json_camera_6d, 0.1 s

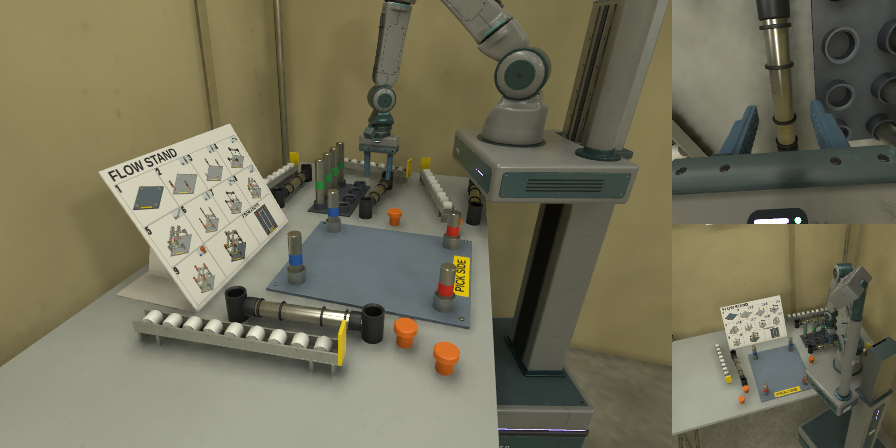R 127 -152 1221, 0 90 44, -94 -16 32, 54. Base. Camera 1227, 0 -90 -43
{"arm": {"position": [0.127, -0.152, 1.221], "rotation": [-0.354, 0.406, -0.842, -0.935, -0.156, 0.318], "gripper": 0.054}, "base": [0.000, 0.000, 0.000]}

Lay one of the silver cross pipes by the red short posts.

{"arm": {"position": [0.128, -0.114, 1.236], "rotation": [-0.358, 0.403, -0.842, -0.934, -0.153, 0.324], "gripper": 0.054}, "base": [0.000, 0.000, 0.000]}
